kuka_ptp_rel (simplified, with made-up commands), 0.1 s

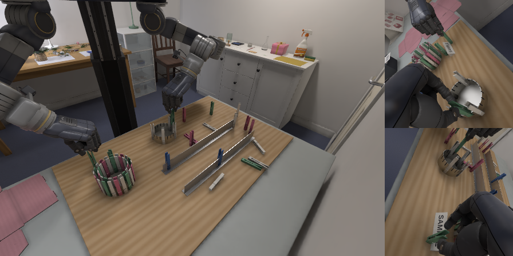R joints 40 55 -62 83 82 -90 -60, 478 -122 84, 0 0 -100, -5 100 0, 8, tips 15 30 124, 16 63 126, 6 43 74, -10 40 66, -22 39 59. L joints 70 69 -85 109 94 -68 -37, 411 169 121, 2 -5 -100, -33 94 -5, 0, tips 16 -36 123, 17 -57 125, 7 -45 63, -10 -43 56, -22 -41 51. Torso joints 600. Base. Camera 942 -14 473, -70 36 -61, 42 90 4

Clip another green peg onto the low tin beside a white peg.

R: PTP_REL {A1 -0.02, A2 -0.08, A3 -0.05, A4 -0.06, A5 -0.07, A6 0.07, A7 -0.07}
R: GRIP(2.7)
R: SET_thumb({thumb_x 0.1, thumb_y 1.5, thumb_z 0.0})
R: SET_index({index_x 0.0, index_y -1.8, index_z 0.0})
L: PTP_REL {A1 0.62, A2 -1.15, A3 -1.44, A4 0.11, A5 -1.79, A6 1.01, A7 0.09}
